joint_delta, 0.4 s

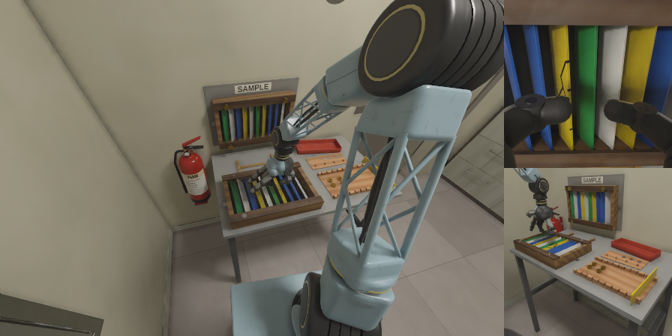R joints 24 20 26 124 -11 37 -84, 573 -8 121, 1 3 -100, -6 100 3, 30, tips 0 -28 158, 30 125 157, 0 26 161, -30 124 157. Torso joints 487. Base. Camera 21 191 796, 71 -10 -70, -15 -99 0

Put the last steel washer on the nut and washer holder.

R400452525577499471622499t500500500i500500500m500500500r500500500 B500500500
